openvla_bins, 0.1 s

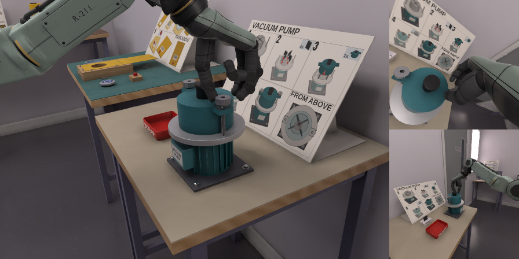R 61 -73 614, 6 89 44, 95 -19 26, 31, tips 27 31 149, 31 81 150, 8 81 150, -13 48 80. Base. Camera 405, -6 -90 -44

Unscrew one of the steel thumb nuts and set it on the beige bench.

130 129 124 128 128 128 77 127 128 128 128 128 128 128 128 128 128 128 128 128 128 128
